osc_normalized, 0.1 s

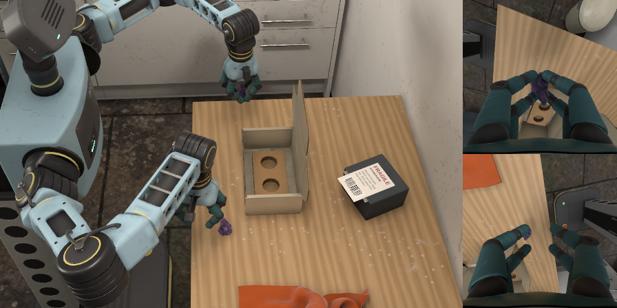R 362 -193 937, 0 0 -100, -98 18 0, 29, tips 19 -23 131, 19 23 131, -19 23 131, -19 -23 131. L 466 181 931, 0 1 -100, 95 30 0, 6, tips 19 11 131, 19 -11 131, -19 -6 130, -19 10 131. Base. Camera 421 -910 2039, 1 63 -78, 100 -3 -1

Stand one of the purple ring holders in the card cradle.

[0.000, 0.000, 0.000, 0.000, 0.000, 0.000, 0.47, 0.000, 0.000, 0.000, 0.000, 0.000, 0.000, 0.000, 0.000, 0.000, 0.000, 0.000, 0.000, 0.053, -0.137, -0.008, 0.000, -0.002, -0.075, 1.00, 0.000, 0.000, 0.000, 0.000, 0.000, 0.000, 0.000, 0.000, 0.000, 0.000, 0.000, 0.000, 0.000, 0.000, 0.000]
